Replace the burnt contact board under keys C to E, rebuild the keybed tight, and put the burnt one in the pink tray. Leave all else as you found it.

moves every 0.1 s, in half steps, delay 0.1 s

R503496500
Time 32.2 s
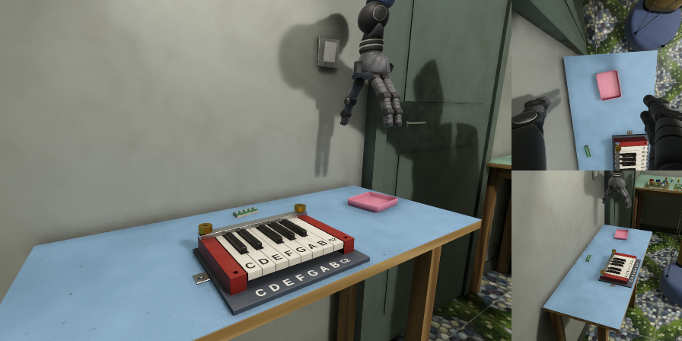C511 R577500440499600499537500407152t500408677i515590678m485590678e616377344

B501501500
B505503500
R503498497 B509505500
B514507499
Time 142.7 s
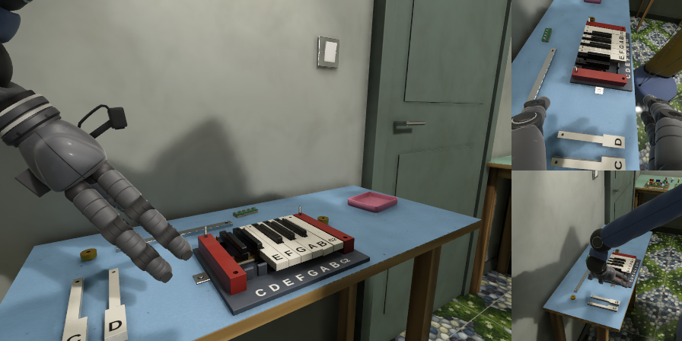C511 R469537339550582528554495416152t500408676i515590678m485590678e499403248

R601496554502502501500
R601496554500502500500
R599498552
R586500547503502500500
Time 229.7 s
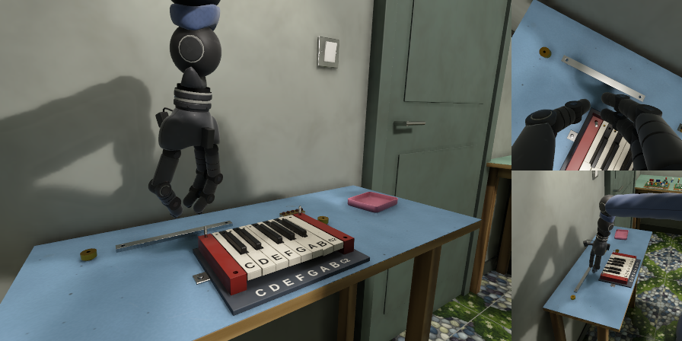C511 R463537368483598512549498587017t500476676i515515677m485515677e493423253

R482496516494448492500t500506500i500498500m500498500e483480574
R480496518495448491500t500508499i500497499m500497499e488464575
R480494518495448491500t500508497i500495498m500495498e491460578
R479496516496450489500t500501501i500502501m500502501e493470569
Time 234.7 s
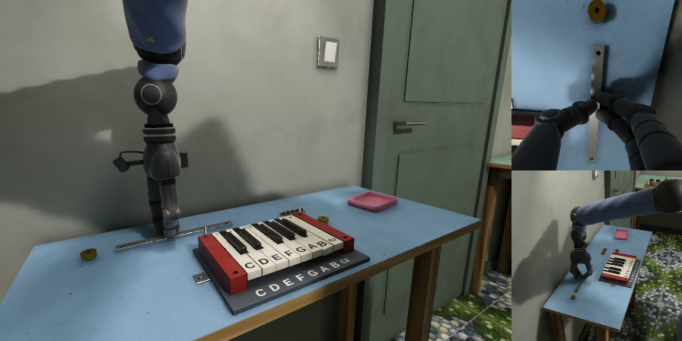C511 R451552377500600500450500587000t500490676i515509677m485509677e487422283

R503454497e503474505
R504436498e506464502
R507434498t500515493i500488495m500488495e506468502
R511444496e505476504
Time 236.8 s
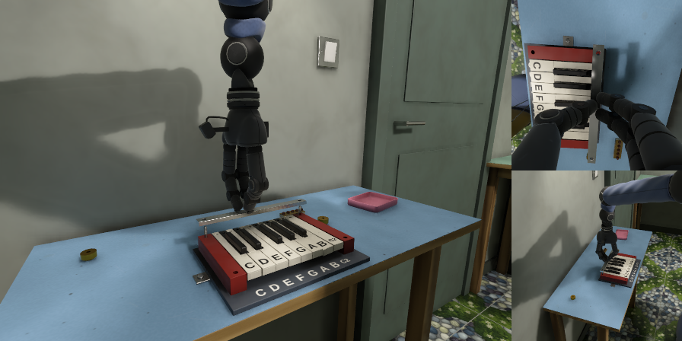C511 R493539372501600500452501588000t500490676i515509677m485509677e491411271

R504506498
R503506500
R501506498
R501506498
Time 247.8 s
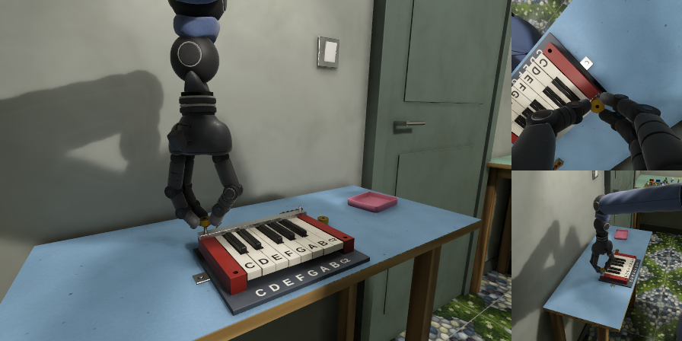C511 R474541361500600499405500531012t500480676i515514677m485515678e492417261

R503508500
R503506500
hold
R503496500
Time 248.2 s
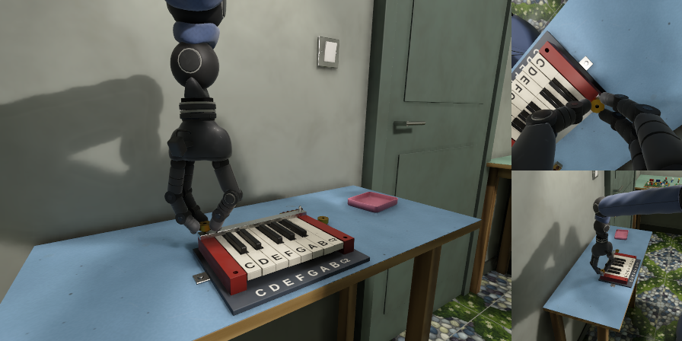C511 R474543361500600499405500531012t500479676i515514677m485514677e492418261

hold
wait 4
R503496500500540500500
R503496500500580500500
R503496500500594500500i500492497m500489496e501470521
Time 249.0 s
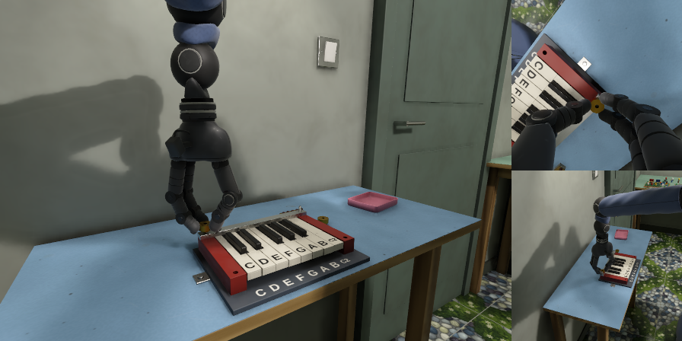C511 R474543361500600499413500550012t500479676i515514677m485514677e492415262

R501496498502596501500
R501498498503594500500e503470518
R501496498501594498500
R501498498500594500500
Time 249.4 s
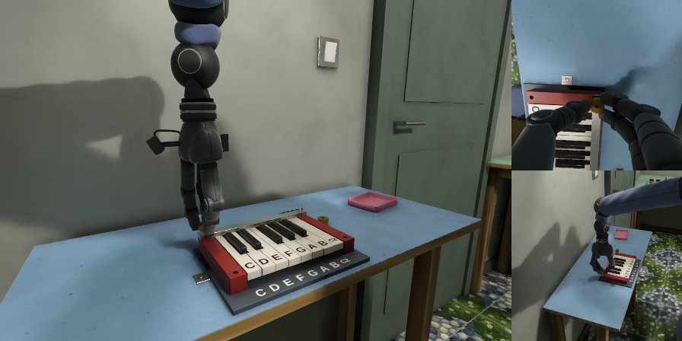C511 R474543360500600499478501598012t500479676i515514677m485514677e493407265

R501498498502596501500e504470524
R501498498502598501500
R501498498500598500500
R501498498501598498500e506466531
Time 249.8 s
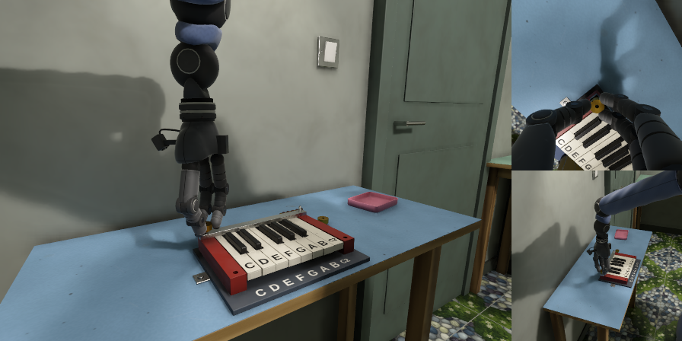C511 R474543360500600499550501587012t500479676i515514677m485514677e494399270

R502498501503598500500
R502498501502598501500
R502498501502598501500e507470536
R502498501500598500500
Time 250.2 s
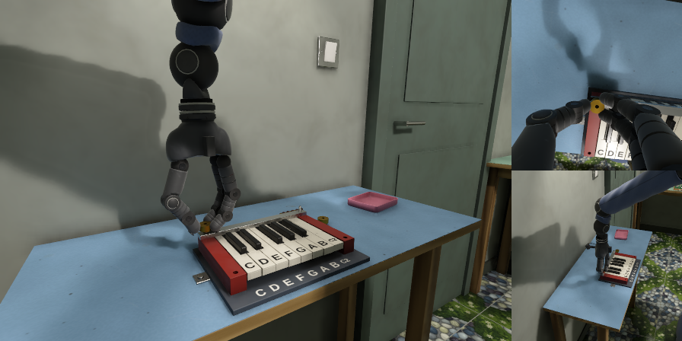C511 R474543360500600499593500538012t500479676i515514677m485514677e497390276

R502498501501600498500
R502498501503600500500e510470539
R502498501503598500500
R503498503502598501500
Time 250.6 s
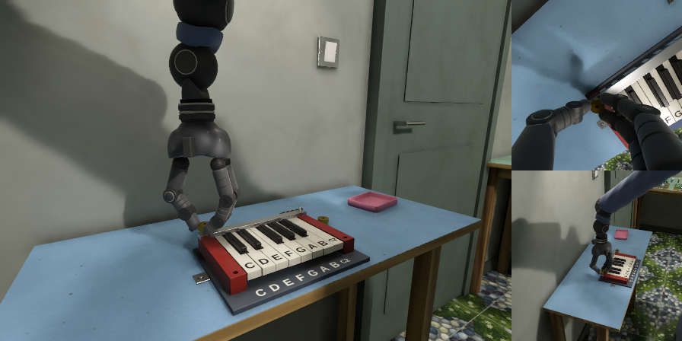C511 R474543361500600499589499455012t500479676i515514677m485514677e500382284

R503498503502598501500e510474544
R503500503501600498500
R504500501501598498500e512476549
R504498501503598500500
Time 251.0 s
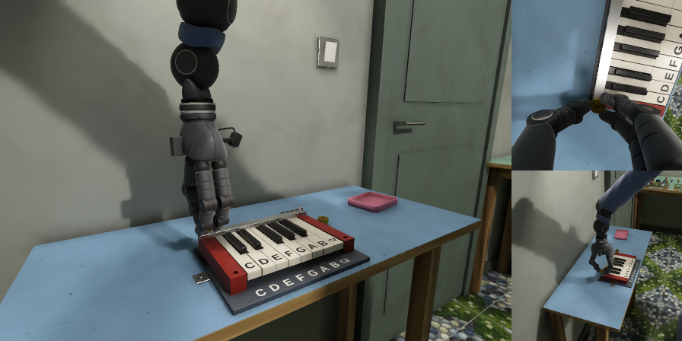C511 R474543361500600499542499409012t500480676i515514677m485515678e503374293

R504500501503598500500
R504500501503600500500e514480553
R506500502503600500500
R506500502501600498500
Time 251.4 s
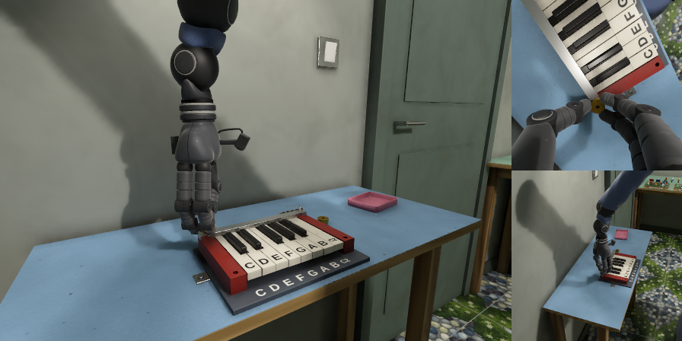C511 R474543361500600499468499405012t500480676i515515677m485515678e507367302

R504500501501598498500
R506500499503600500500t500508497i500493498m500491497e517486558
R506500499503602500500t500502499i500498499m500497499
R506502499501596498500t500499500i500501500m500501500
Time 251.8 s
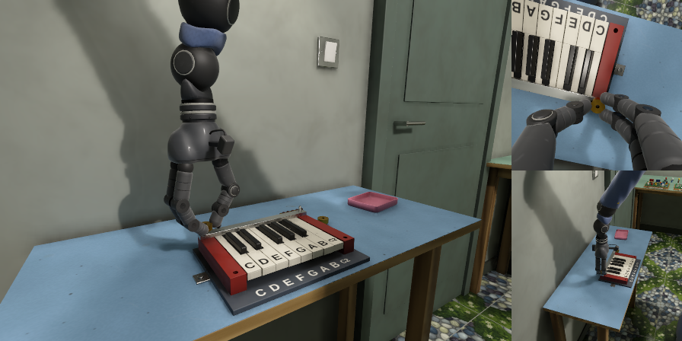C511 R474543360500600499412500453013t500480676i515515677m485515678e513362314

R504500501500560500500t500498500i500502500m500502500
R504500501t500497500i500503500m500503500
Rt500496500i500504500m500504500
Ri500504500m500504500
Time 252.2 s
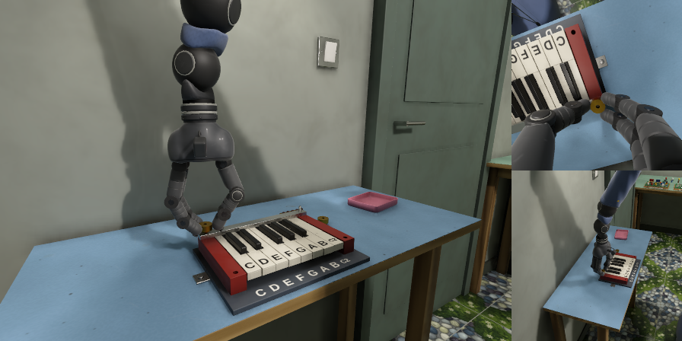C511 R474543360500600499401500488018t500477676i515518677m485518678e514361318

Rt500499500i500503500
R503496500500494500500t500501500i500502500m500501500
R503494500500458500500
R503494500500420500500i500501500
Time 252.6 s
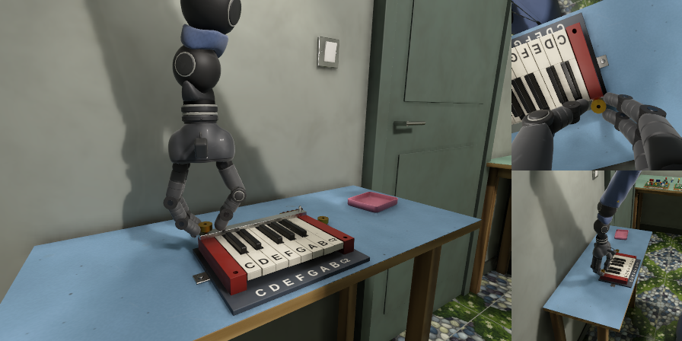C511 R474543361500600499403500474023t500476676i515522678m485521678e513361315

R501494498500404500500i500499500
R501492498499402502500i500502500m500503500e476528460
R500492500499402502500t500499500e479528465
R502494501499402502500e476532463
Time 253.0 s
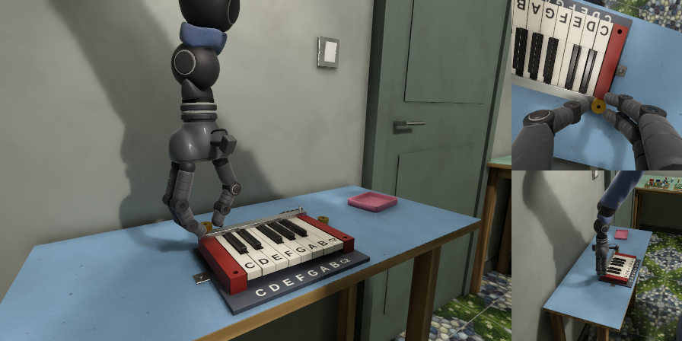C511 R474543361500600499439499421023t500476676i515522678m485522678e509366304

R502494501500402500500
R501494498500402500500
R501494496497400500500e477536465
R501494498497402500500
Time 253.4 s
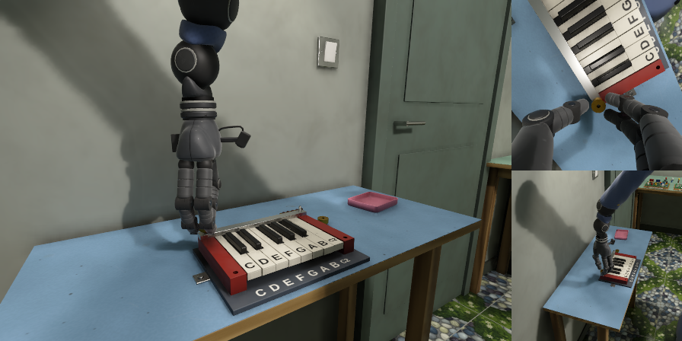C511 R474542361500600499510499400026t500475676i515523678m485524678e504372293

R502496501499402502500e478540470
R503498500499400502500
R503496497500402500500e481542469
R503498497500402500500
